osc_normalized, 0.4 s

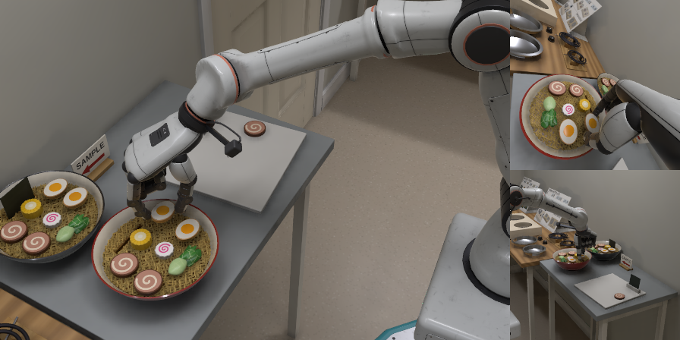R 682 217 100, 1 1 -100, 75 66 2, 25, tips 21 34 177, 22 97 178, 9 65 89, -15 61 80, -31 60 72. Camera 176 836 955, 32 -64 -70, -90 -44 -1

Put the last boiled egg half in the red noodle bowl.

[-0.005, 0.001, -0.085, 0.000, 0.000, 0.000, 0.85, 0.000, 0.000, 0.000, 0.000, 0.000, 0.000, 0.000, 0.000, 0.000, 0.000, 0.000, 0.000, 0.000, 0.000, 0.000]
